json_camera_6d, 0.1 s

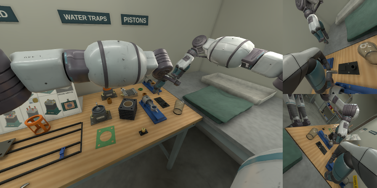R 258 -120 706, -20 68 70, -79 31 -52, 20, tips 22 30 153, 23 86 155, 8 54 93. L 97 -24 608, -25 66 71, -52 53 -67, 0, tips 24 -43 133, 27 -69 135, 9 -55 85. Base. Camera 415, 0 -84 -55
{"right": {"position": [0.258, -0.120, 0.706], "rotation": [0.577, 0.660, -0.481, -0.793, 0.310, -0.525], "gripper": 0.020, "thumb": [0.022, 0.030, 0.153], "index": [0.023, 0.086, 0.155], "middle": [0.008, 0.054, 0.093]}, "left": {"position": [0.097, -0.024, 0.608], "rotation": [0.816, 0.537, -0.216, -0.523, 0.525, -0.671], "gripper": 0.000, "thumb": [0.024, -0.043, 0.133], "index": [0.027, -0.069, 0.135], "middle": [0.009, -0.055, 0.085]}, "base": [0.000, 0.000, 0.000]}

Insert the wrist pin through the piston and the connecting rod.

{"right": {"position": [0.221, -0.114, 0.711], "rotation": [0.563, 0.643, -0.519, -0.809, 0.302, -0.504], "gripper": 0.020, "thumb": [0.022, 0.030, 0.153], "index": [0.022, 0.087, 0.155], "middle": [0.008, 0.054, 0.093]}, "left": {"position": [0.079, -0.028, 0.602], "rotation": [0.741, 0.655, -0.150, -0.583, 0.517, -0.627], "gripper": 0.000, "thumb": [0.024, -0.045, 0.132], "index": [0.027, -0.067, 0.134], "middle": [0.009, -0.055, 0.084]}, "base": [0.000, 0.000, 0.000]}
